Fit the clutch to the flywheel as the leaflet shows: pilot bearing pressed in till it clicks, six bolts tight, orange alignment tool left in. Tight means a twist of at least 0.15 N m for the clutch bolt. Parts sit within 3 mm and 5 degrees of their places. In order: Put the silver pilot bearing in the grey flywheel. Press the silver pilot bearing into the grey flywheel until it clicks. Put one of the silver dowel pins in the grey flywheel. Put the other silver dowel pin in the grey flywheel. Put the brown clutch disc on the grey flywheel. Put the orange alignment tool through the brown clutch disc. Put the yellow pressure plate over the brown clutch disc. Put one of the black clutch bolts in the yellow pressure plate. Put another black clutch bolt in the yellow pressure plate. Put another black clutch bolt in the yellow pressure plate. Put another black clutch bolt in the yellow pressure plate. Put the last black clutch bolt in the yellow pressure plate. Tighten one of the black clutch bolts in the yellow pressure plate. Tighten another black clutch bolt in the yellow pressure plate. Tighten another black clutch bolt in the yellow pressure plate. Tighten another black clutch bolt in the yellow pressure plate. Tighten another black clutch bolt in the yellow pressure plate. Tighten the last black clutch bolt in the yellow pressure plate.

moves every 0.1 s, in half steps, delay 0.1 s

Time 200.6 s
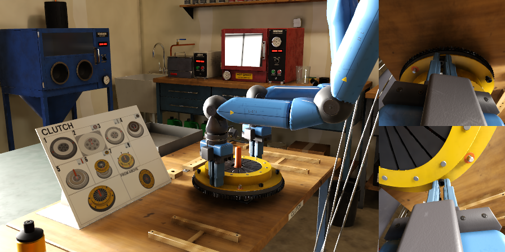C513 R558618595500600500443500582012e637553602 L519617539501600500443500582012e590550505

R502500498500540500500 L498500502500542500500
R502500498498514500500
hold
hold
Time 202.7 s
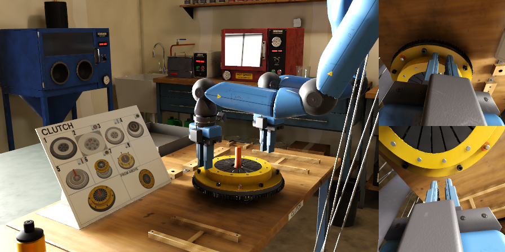C513 R567606584500600501429500570017e643551608 L510606549500600500428500570018e580545512

R512508419498410498500 L488506579502410500500
R504514433500432498500 L497514561502432500500
R500522462500464500500 L501520532500464502500
R500520484498486500500 L502518512500486502500
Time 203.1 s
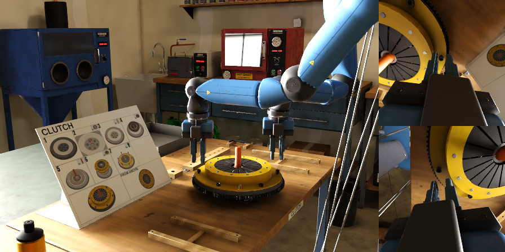C513 R570608568500600501401500513017e637552612 L506608565500600500401500513018e572538521

R501508494 L501508504
hold
hold
hold
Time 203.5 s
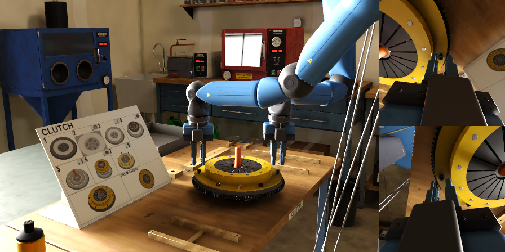C513 R570610566500600500400500507017e636553612 L506610567500600500400500507018e572537523

R498512502 L500512502
R499524504 L501524504
R500528502 L503528504500498500500
R500526500500498500483 L500524502500498500482
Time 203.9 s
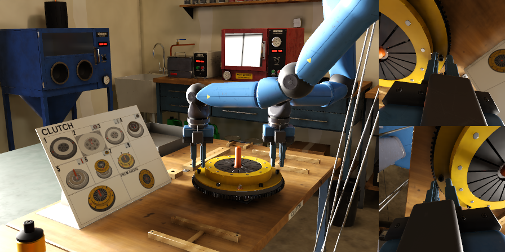C513 R570613567500600500400500507017e636553612 L506613567500600500400500507018e571537523

R500514500 L500514500
R500504500500500500500 L500504500
R502500500
hold
